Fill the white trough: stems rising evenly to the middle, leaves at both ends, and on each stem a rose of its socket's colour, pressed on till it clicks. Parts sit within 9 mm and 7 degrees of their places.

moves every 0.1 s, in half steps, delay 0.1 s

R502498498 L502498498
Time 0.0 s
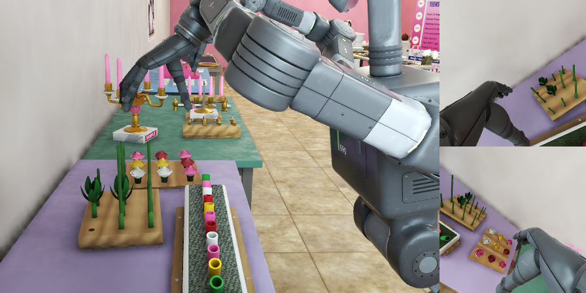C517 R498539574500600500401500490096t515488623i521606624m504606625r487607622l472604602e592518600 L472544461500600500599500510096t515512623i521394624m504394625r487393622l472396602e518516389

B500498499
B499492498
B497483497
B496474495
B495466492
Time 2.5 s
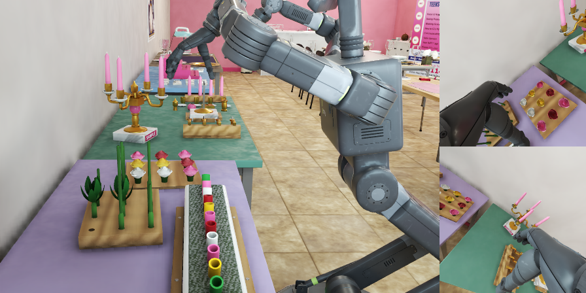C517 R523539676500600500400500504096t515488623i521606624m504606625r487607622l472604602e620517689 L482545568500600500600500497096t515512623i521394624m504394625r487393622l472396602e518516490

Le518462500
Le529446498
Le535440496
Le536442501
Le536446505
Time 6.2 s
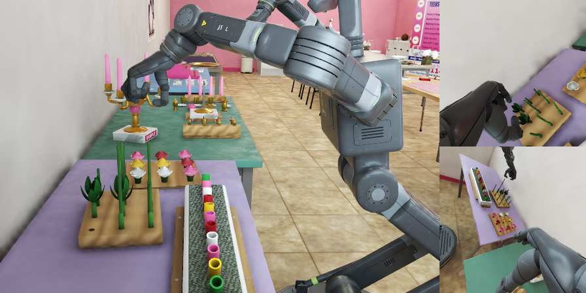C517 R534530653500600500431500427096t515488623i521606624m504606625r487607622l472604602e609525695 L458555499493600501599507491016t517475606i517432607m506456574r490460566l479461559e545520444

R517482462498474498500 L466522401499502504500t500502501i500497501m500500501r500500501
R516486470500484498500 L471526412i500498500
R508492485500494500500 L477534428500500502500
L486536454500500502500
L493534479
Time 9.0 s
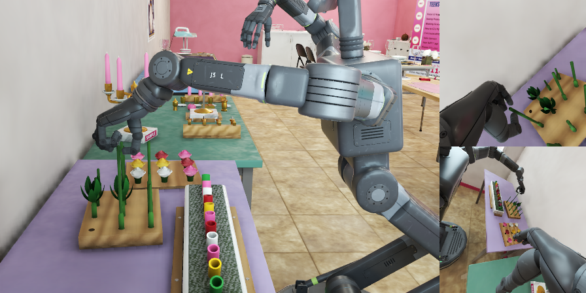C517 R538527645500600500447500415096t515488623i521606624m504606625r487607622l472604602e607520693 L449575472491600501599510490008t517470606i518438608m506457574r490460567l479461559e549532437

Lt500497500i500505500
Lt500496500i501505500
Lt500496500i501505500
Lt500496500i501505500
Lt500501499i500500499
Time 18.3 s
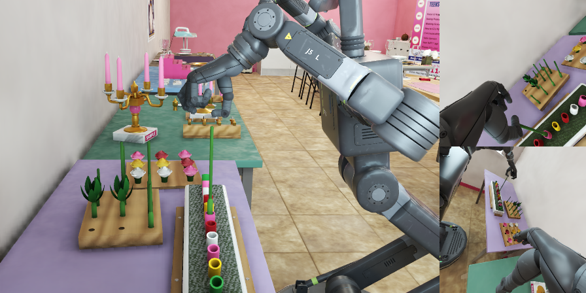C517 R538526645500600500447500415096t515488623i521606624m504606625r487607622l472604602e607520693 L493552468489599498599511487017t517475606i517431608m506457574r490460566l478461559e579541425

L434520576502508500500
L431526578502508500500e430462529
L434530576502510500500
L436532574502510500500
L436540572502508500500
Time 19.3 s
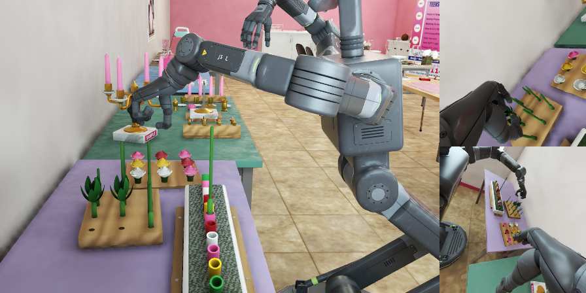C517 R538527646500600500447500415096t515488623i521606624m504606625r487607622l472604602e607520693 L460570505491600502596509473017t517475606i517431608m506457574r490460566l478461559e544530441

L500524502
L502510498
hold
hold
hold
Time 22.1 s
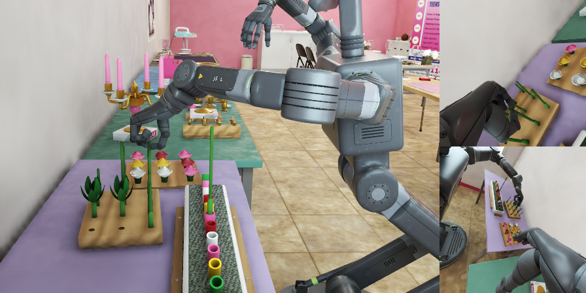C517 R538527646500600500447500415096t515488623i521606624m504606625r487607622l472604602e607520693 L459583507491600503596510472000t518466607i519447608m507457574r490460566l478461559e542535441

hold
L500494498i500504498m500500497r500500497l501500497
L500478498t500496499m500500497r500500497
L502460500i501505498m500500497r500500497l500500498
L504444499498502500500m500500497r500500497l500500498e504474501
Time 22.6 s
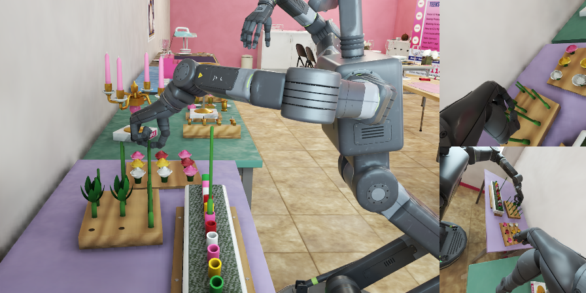C517 R538527646500600500447500415096t515488623i521606624m504606625r487607622l472604602e607520693 L459581506491600503596510472000t518465606i519448608m507456570r490460562l479461556e542534441

L511434493498504500500e510470501
L527428481498508500500t501496498m500500497r500499498l500499499
L547428468496512499500
L564434456494518499500
L575436449492522497500m500499499r499499499l500499499
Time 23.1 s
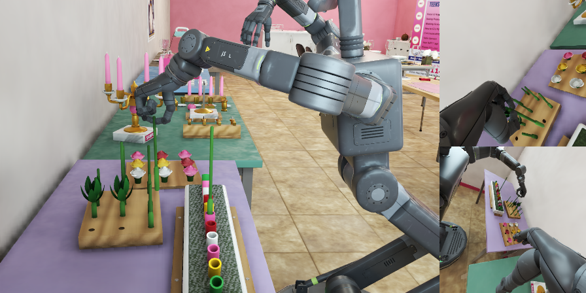C517 R538527646500600500447500415096t515488623i521606624m504606625r487607622l472604602e607520693 L465564503491600501594509467000t518466607i519448608m507456565r491459558l479460553e548529439

L580444444492524497500
L582450444492524497500
L580460444492522497500
L578470446494520497500
L564488454496514498500
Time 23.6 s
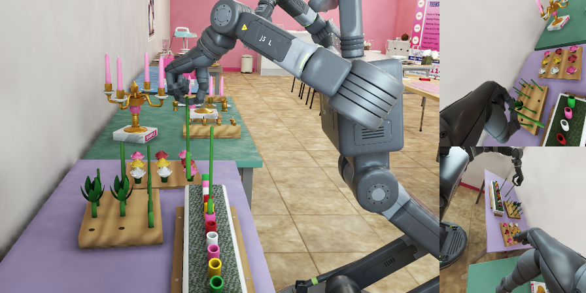C517 R538527645500600500447500415096t515488623i521606624m504606625r487607622l472604602e607520693 L485550489492600496585505448000t518466607i519448608m507455564r490458557l478459552e564532430

L549504462496510498500
L530526474496506498500
L514540486498504498500
L503544492
L499536496
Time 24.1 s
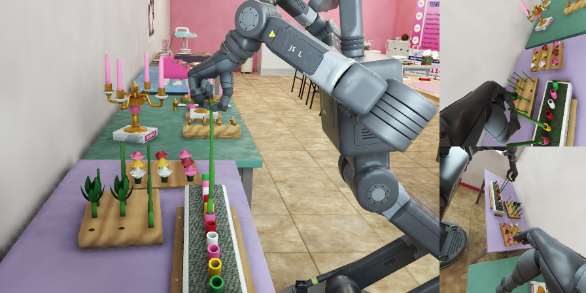C517 R538527645500600500447500415096t515488623i521606624m504606625r487607622l472604602e607520693 L497553480492600494580503440000t518466607i519448608m507455564r490458557l478459552e575539426

L498522498
L500506500
hold
hold
hold
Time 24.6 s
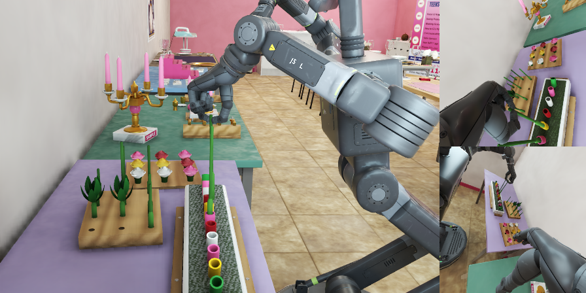C517 R538527645500600500447500415096t515488623i521606624m504606625r487607622l472604602e607520693 L497559479493600494580502440000t518466607i519448608m507455564r490458557l478459552e577541425

hold
L498500500
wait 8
L498500502
L496500501
L494502501
L492502501
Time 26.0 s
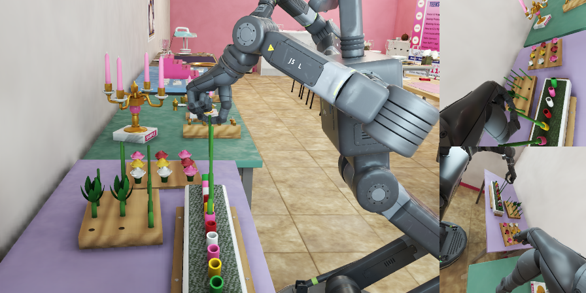C517 R538527645500600500447500415096t515488623i521606624m504606625r487607622l472604602e607520693 L496559479493600494580502440000t518466607i519448608m507455564r490458557l478459552e576541425

L494502499
L496502499
L500504500
L500504500
L500504500
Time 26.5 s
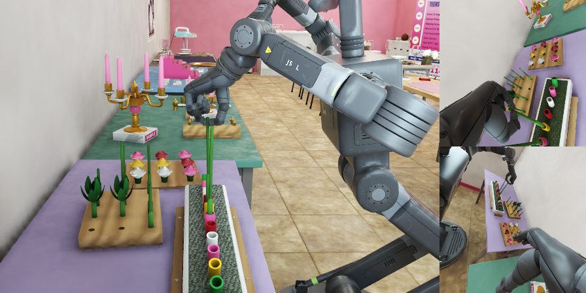C517 R538527645500600500447500415096t515488623i521606624m504606625r487607622l472604602e607520693 L495560479493600494580502440000t518466607i519448608m507455564r490458557l478459552e576541425

L500506498
L500508498
L500508498
L500510500
L502510500500500502500
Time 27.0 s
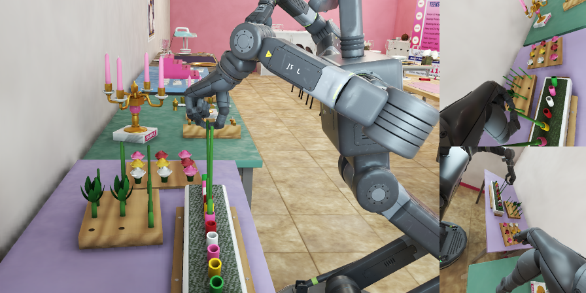C517 R538527645500600500447500415096t515488623i521606624m504606625r487607622l472604602e607520693 L495562479493600494580502440000t518466607i519448608m507455564r490458557l478459552e577542425

L504510501
L506510499499500504500
L504510501
L504510501500500502500
L502510498500500502500
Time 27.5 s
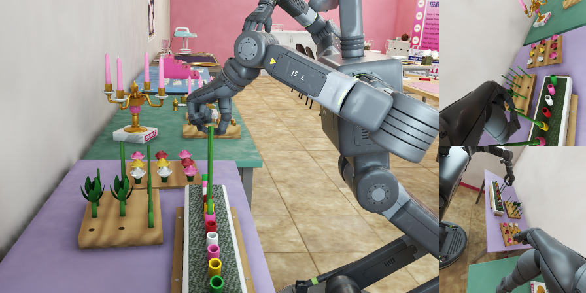C517 R538527645500600500447500415096t515488623i521606624m504606625r487607622l472604602e607520693 L496565479490599494580504440000t518466607i519448608m507455564r490458557l478459552e579543425

L502510498
L500510500
L500510500
L500506498
L500502498
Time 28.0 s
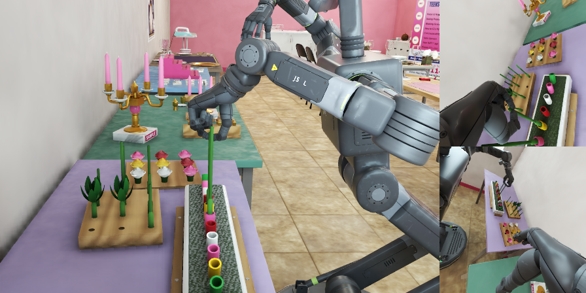C517 R538527645500600500447500415096t515488623i521606624m504606625r487607622l472604602e607520693 L497568479490599494580504440000t518466607i519448608m507455564r490458557l478459552e581544424

hold
hold
Lt501497499i500504498r500499500
Lt500499499i500501499
Lt500501500i500499500r500501500
Li500499500r500501500
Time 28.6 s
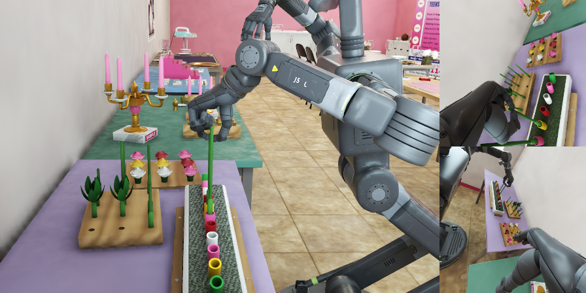C517 R538527645500600500447500415096t515488623i521606624m504606625r487607622l472604602e607520693 L497568479490599494580504440000t518466607i519448609m507455564r490458558l478459552e581545424

Lt500502500i500498500
Lt500503500i500498500
Lt500505500i500494500m500500501r500500501l500500501
Lt499509501i499487499m500501505r500500503l500501504
Lt499509500i498487499m500501507r500501503l500501503
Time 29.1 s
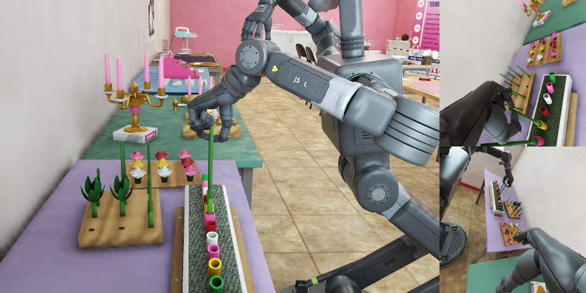C517 R538527645500600500447500415096t515488623i521606624m504606625r487607622l472604602e607520693 L497568479490599494580505440005t518470607i519444609m507455565r490459558l478459553e581545424

Lt499504499r500500502l500500503
Lt500499499m499500504r500500502l500500502
Lm499500503r500500502
Lm500500502r500500502l501500502
Lr500500502
Lr500500502
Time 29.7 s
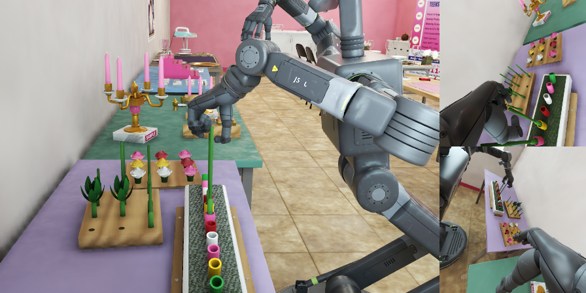C517 R538527645500600500447500415096t515488623i521606624m504606625r487607622l472604602e607520693 L497568479490599494580504440017t517475606i517431608m506457574r490459563l478460558e581545424

L500498502r500500502l500501501
L500496502r500500502
L500482502
L498466504
L491460509500498500500
L480462514500496500500
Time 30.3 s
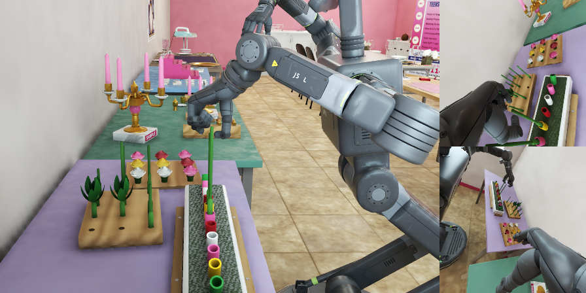C517 R538527645500600500447500415096t515488623i521606624m504606625r487607622l472604602e607520693 L497565479490599494580505440017t517475606i517431608m506457574r490459566l478461559e579544425

L459470521502490500500e460468513
L440480529504486501500e447462517
L423492536506480501500e436460524
L412502541506476501500e427462531
L408506543506474501500
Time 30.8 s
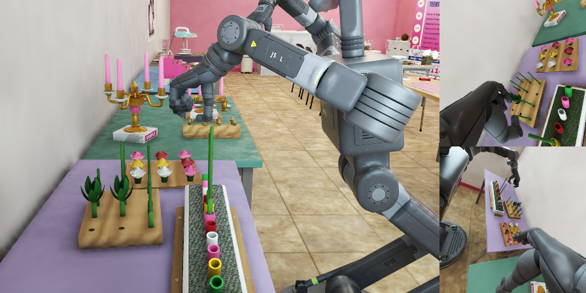C517 R538527645500600500447500415096t515488623i521606624m504606625r487607622l472604602e607520693 L484558486490599495586506449017t517475606i517431608m506457574r490459566l478461559e567535428

L406514542506472501500
R500500500 L408520541508470503500
L410524539508470503500
L413528537506472503500e431486554
L417534536506476503500e437490554
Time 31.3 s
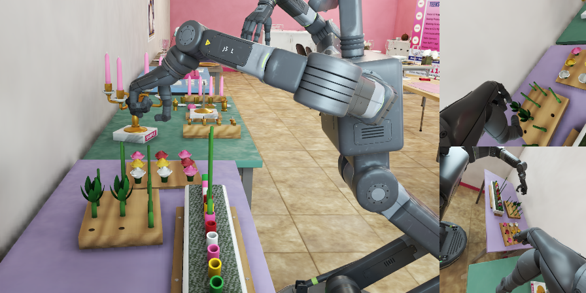C517 R538527646500600500447500415096t515488623i521606624m504606625r487607622l472604602e607520693 L459562497491600499596509473017t517475606i517431608m506457574r490459566l478461559e546529440

L432540529506482503500
L451546520504486501500
L474538511502492502500
L492532503
L500518498
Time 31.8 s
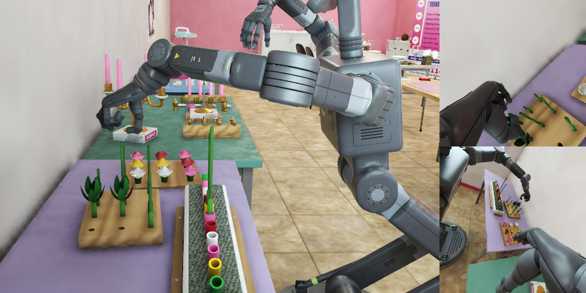C517 R538527646500600500447500415096t515488623i521606624m504606625r487607622l472604602e607520693 L443573504490600501599510489017t517475606i517431608m506457574r490459566l478461559e534529450

hold
L502500498
hold
hold
hold
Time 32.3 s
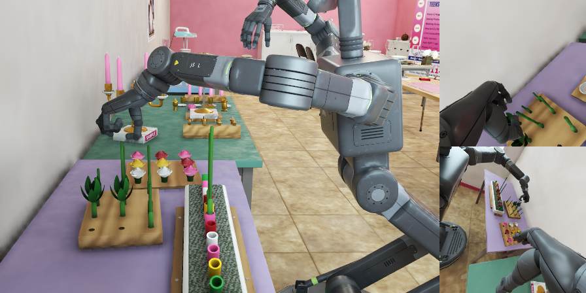C517 R538527646500600500447500415096t515488623i521606624m504606625r487607622l472604602e607520693 L443576504490599501599510489017t517475606i517431608m506457574r490459566l478461559e534531450

L504496499
hold
hold
hold
L502498498
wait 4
L502514498500498498500t500496500i500505500
L502528500t500495500
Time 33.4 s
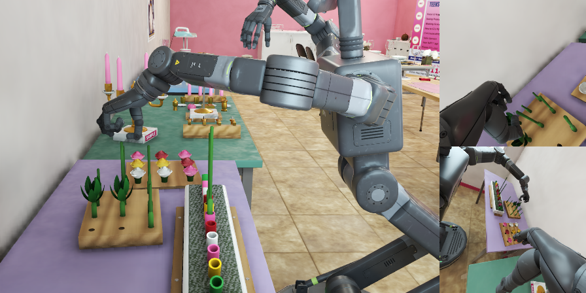C517 R538527646500600500447500415096t515488623i521606624m504606625r487607622l472604602e607520693 L443576503490599501599510489016t517475606i517431608m506457574r490459566l478461559e534531450

L502532500i500505500
L502524500i501505500
L502514498t500499500i501505500
Lt500498500i500505500
L502498498t500497500i500505500
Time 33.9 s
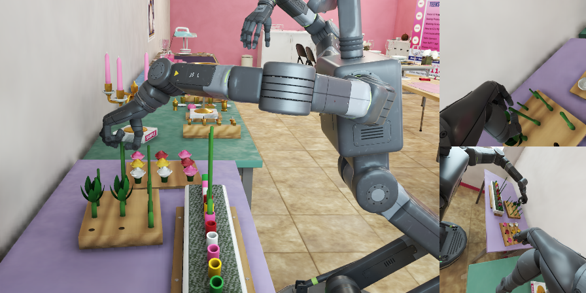C517 R538527646500600500447500415096t515488623i521606624m504606625r487607622l472604602e607520693 L443582504491600501599509490006t517469606i518440608m506457574r490459566l478461559e533533450

Lt500496500i500505500
Lt500496500i501505500
Lt500496500i501505499
Lt500497500i500504499
Lt500500499i500502499l501500500
Lt501498498i501503498m500500498r500500498l501500498
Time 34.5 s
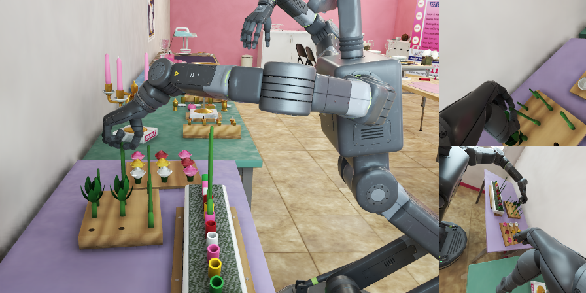C517 R538527646500600500447500415096t515488623i521606624m504606625r487607622l472604602e607520693 L443582504490600501599510490000t517465607i519446608m506457574r490459566l478461559e533533450

L502496498m500500497r500500497
L502480498t501496498i501504498m500500497r500500497l501500497e502486502
L502462498m500500497r500500497
L502440500502500500500i500504498m500500497r500500497l500500498
L504428497m500500497r500500497l500500498
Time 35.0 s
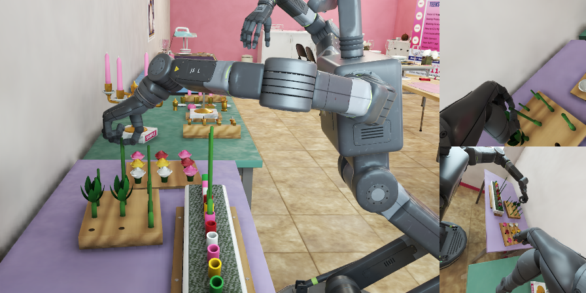C517 R538527646500600500447500415096t515488623i521606624m504606625r487607622l472604602e607520693 L443579504490600501599510490000t518465606i520447608m507456570r490460562l479461556e534531450

L509410491502504500500
L516402482502508500500m500500497r500499498l500499498e519470492
L528402467502510500500e528470484
L542412457504510501500e538480473
L554428444504510501500m500499499r500499498l500499499e550494460
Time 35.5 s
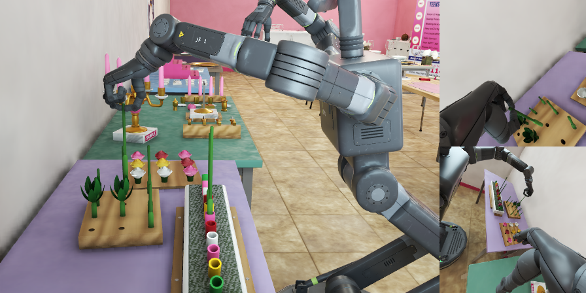C517 R538527646500600500447500415096t515488623i521606624m504606625r487607622l472604602e607520693 L447556500490599503598510485000t518465606i519447608m507456566r490459559l479460553e538524448

L561444433504512501500e557508453
L566456428504512501500e563518450
L570470424504512501500e567526450
L573480423504514501500e571530453
L573488423504514501500e570530459
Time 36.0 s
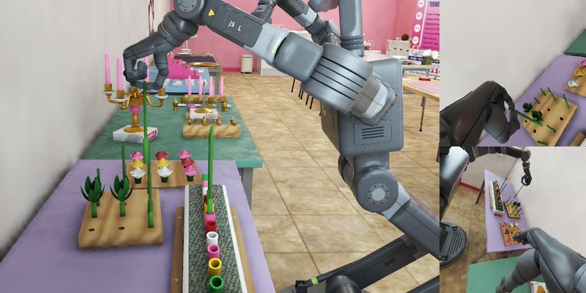C517 R538527645500600500447500415096t515488623i521606624m504606625r487607622l472604602e607520693 L465542481490599508596512474000t518465606i519447608m507455565r490458557l478459552e558528434

L573496423504512501500
L573502423504512501500
L571508422504512501500
L570512424504512501500
L568518426504510499500
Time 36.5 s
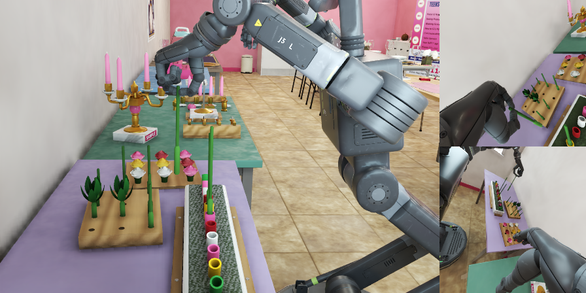C517 R538527645500600500447500415096t515488623i521606624m504606625r487607622l472604602e607520693 L484542460489599513592515464000t518465606i519447608m507455565r490458557l478459552e576540425

L563524432502508498500
L554530444502506498500
L542536459502506500500
L523540481
L509544495
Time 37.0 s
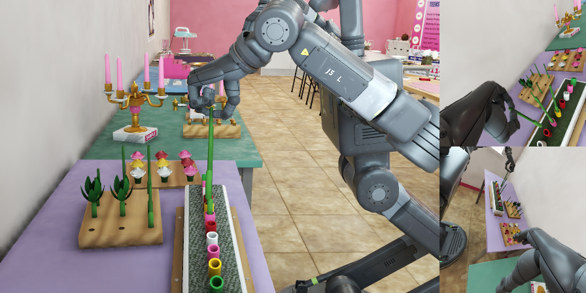C517 R538527645500600500447500415096t515488623i521606624m504606625r487607622l472604602e607520693 L499550446490598517589517458000t518465606i519447608m507455565r490458557l478459552e590549424

L499542504
L498534504
L498518504
hold
hold
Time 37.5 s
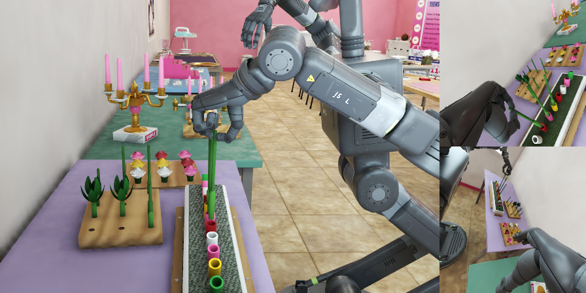C517 R538527645500600500447500415096t515488623i521606624m504606625r487607622l472604602e607520693 L499558446490598516589516458000t518465606i519447608m507455565r490458557l478459552e593550424

L500498500
hold
hold
L498500502
L496500503
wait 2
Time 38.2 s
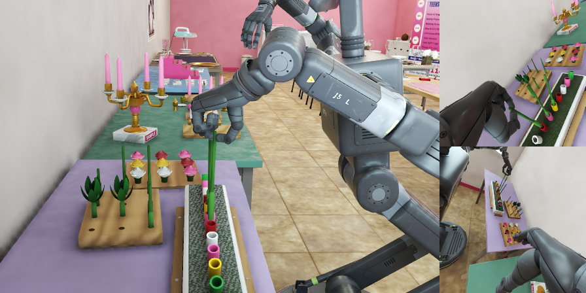C517 R538527645500600500447500415096t515488623i521606624m504606625r487607622l472604602e607520693 L499559446490598516589516458000t518465606i519447608m507455565r490458557l478459552e593550424

hold
L500498500
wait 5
L500500500
L502502500
L502502500
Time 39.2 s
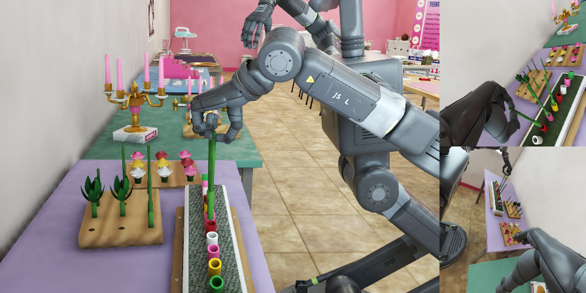C517 R538527645500600500447500415096t515488623i521606624m504606625r487607622l472604602e607520693 L499559446490598516589516458000t518465606i519447608m507455565r490458557l478459552e593550424

L502502500
L500504502
L500504502
L500504502
L500504502
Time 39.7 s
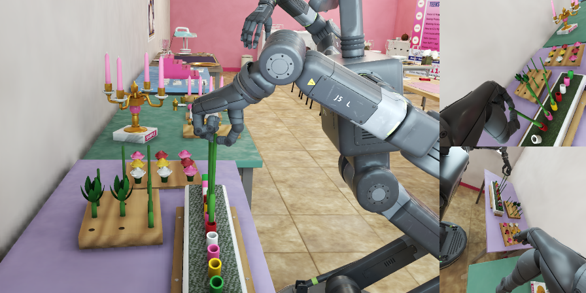C517 R538527645500600500447500415096t515488623i521606624m504606625r487607622l472604602e607520693 L500560446490598516589516458000t518465606i519447608m507455565r490458557l478459552e594551424

L498506502
L498508502
L500508502
L500508502
L498510502
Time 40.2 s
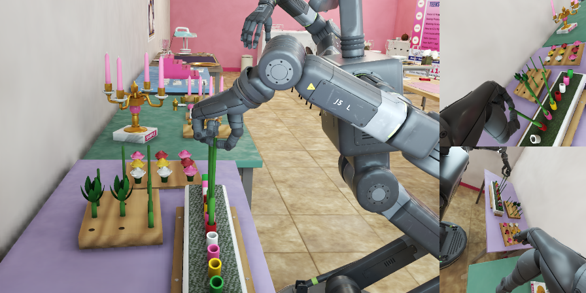C517 R538527645500600500447500415096t515488623i521606624m504606625r487607622l472604602e607520693 L500562446490598516589516458000t518465606i519447608m507455565r490458557l478459552e594551424

L498510502500500498500e496504501
L498510502e494504501
L496508501498500498500e496502501
L496508501
L498510504
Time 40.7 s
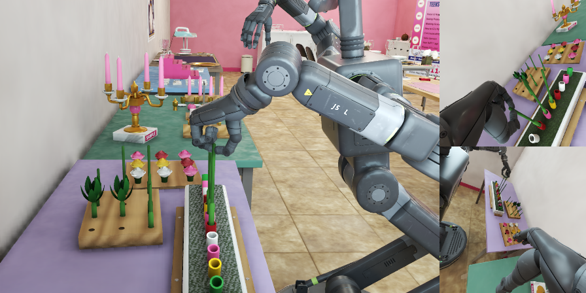C517 R538526645500600500447500415096t515488623i521606624m504606625r487607622l472604602e607520693 L499565446491598516589515458000t518465606i519447608m507455565r490458557l478459552e594552424

L500512502
L500510502
L500510502
L500508502
hold
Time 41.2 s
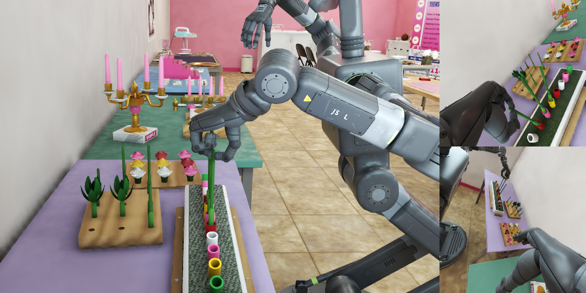C517 R538527645500600500447500415096t515488623i521606624m504606625r487607622l472604602e607520693 L499568447492598516589514458000t518465606i519447608m507455565r490458557l478459552e595552424

hold
L498498502
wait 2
Lt500497499
Lt500499500i500501500
Lt500501500i500499500
Lt500501500i500499500
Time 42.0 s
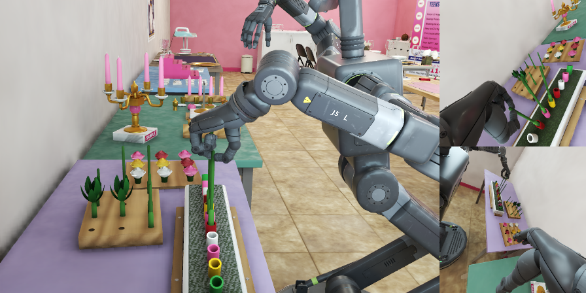C517 R538527645500600500447500415096t515488623i521606624m504606625r487607622l472604602e607520693 L499568447492598516589514458000t518465606i519447608m507455565r490458557l478459552e595552424

Lt500502499i500498499
Lt500503500i500498499
Lt500505501i499494500m500500501r500500501l500500501
Lt499510500i498487500m500501505r500501504l500501504
Lt499508500i498488500m500500506l500501503
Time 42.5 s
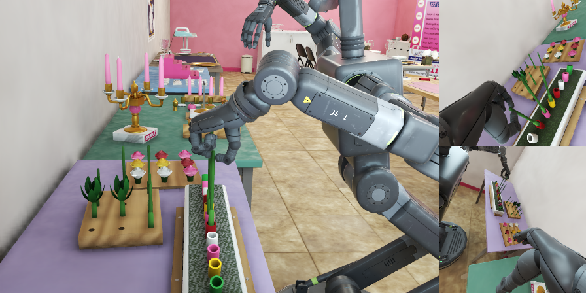C517 R538527645500600500447500415096t515488623i521606624m504606625r487607622l472604602e607520693 L499568447492598516589514458007t518470606i518441608m507456565r490458558l478459553e595552424

Lt500503500m500500506l500500503
Lm500500504r500500502l500500502
L500498500m500501503
Lr500500502l500500502
Lr500500502
L500496500l501500501
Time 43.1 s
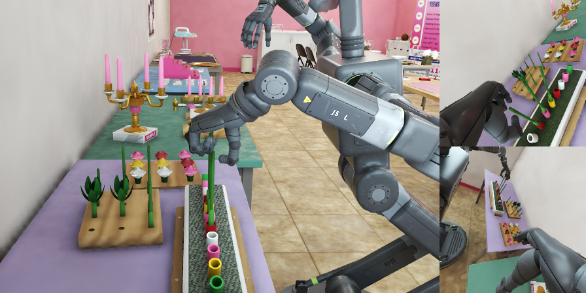C517 R538527645500600500447500415096t515488623i521606624m504606625r487607622l472604602e607520693 L499568447492598516589514458017t517475606i517431608m507457574r490459563l478460558e595552424

L500482500r500501503l501501502
L498464498r500500502l501501501
L494450501r500500501
L485442508
L471448524498498500500
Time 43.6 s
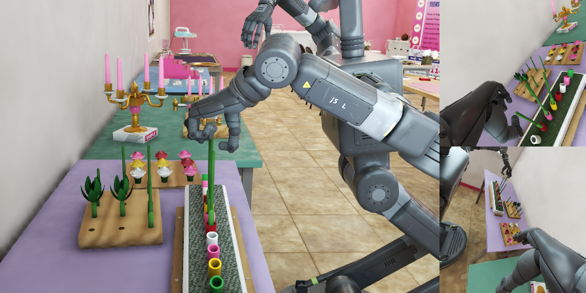C517 R538527645500600500447500415096t515488623i521606624m504606625r487607622l472604602e607520693 L498560447491598516589515458016t517475606i517431608m507457574r490459566l479461559e593551424

L456460541
L444476559498496500500
L436490572496494499500
L437504581496494499500
L440512587496494501500e443468517
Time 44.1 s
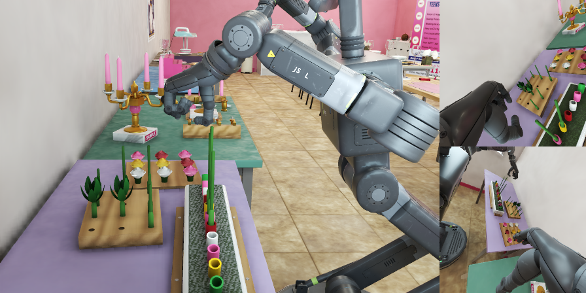C517 R538527645500600500447500415096t515488623i521606624m504606625r487607622l472604602e607520693 L485553460492599513591513461016t517475606i517431608m507457574r490459566l479461559e579543425

L444520588496494501500e443466519
L446522590496494501500
L450526590496494501500
L454528589496494501500
L458532591496494501500
